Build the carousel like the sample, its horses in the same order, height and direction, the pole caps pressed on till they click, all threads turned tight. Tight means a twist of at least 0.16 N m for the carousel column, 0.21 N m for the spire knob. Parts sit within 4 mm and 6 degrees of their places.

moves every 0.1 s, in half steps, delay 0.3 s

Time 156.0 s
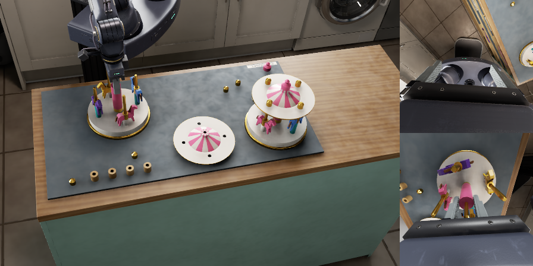C550 R448785533500600500481500598031e424677589 L518717648500600500457500410110e494674721

R499500503500594500500
R499500503500566500511
R499500503500536500500
R499500503500512500500
hold
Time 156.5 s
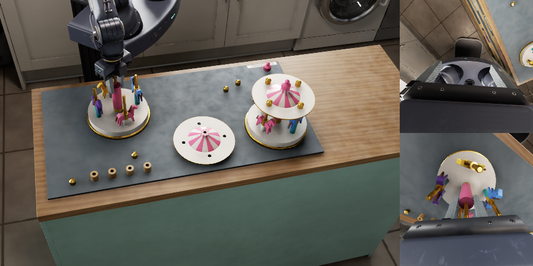C550 R448785533500600500570500571031e424677589 L518717648500600500457500410110e494674721

R499500503500500500500
hold
hold
hold
hold
hold
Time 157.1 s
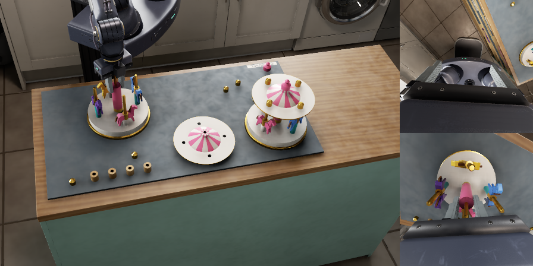C550 R448785533500600500578500563031e424677589 L518717648500600500457500410110e494674721

R498498501500476500500
R498498501500446500500
R499498503500418500500
R499498503499398498500
R499498503499384498500
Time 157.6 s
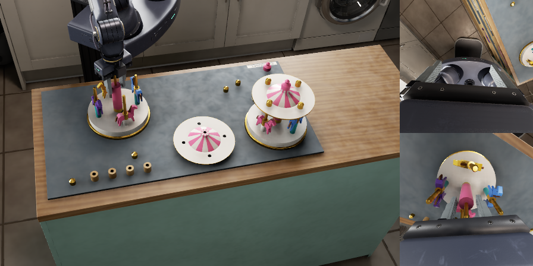C550 R448786533500600500568500573042e424677589 L518717648500600500457500410110e494674721

R498498501500382500500
R498498501500382500500
R501498502500382500500
R499498503500382500500
R499500503500384500500
